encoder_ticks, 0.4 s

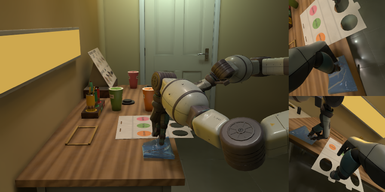R joints 50 81 -22 138 42 -65 58, 605 -339 953, 21 0 -98, 98 1 21, 46, tips 21 12 153, 21 103 155, 9 55 93. L joints 100 4 -67 78 57 -98 -10, 744 -155 884, -1 54 -84, -29 81 51, 0, tips 21 -49 154, 24 -68 156, 9 -56 79. Torso joints 388. Base. Camera 802 932 1359, 1 -97 -25, -100 -1 -1
2617,2967,1796,3621,2526,1307,2707,46,21,12,153,21,103,155,9,55,93,3188,2090,1281,2940,2695,931,1933,0,21,-49,154,24,-68,156,9,-56,79,388,0,0,2048

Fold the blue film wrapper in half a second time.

2617,2968,1797,3621,2526,1308,2708,46,21,13,153,22,103,155,9,54,92,3189,2082,1281,2932,2692,930,1943,0,22,-64,150,27,-53,151,9,-56,79,388,0,0,2048
